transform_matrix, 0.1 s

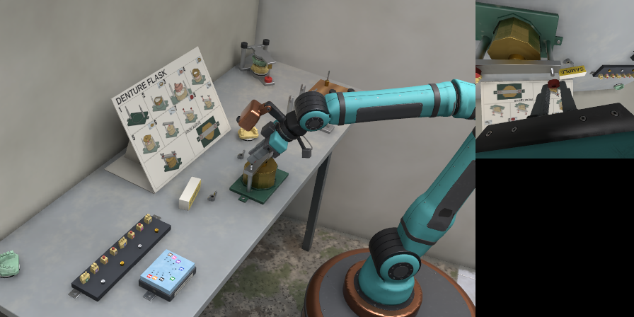R 398 354 143, 50 37 -78, -60 80 -1, 21. Camera -508 1388 1142, 55 -59 -59, -69 -72 8
matrix: -0.622 -0.600 0.504 0.398 -0.473 0.800 0.369 0.354 -0.625 -0.009 -0.781 0.143; gripper: 0.021

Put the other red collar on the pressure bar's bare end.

matrix: -0.622 -0.599 0.504 0.399 -0.472 0.800 0.369 0.355 -0.624 -0.009 -0.781 0.135; gripper: 0.000
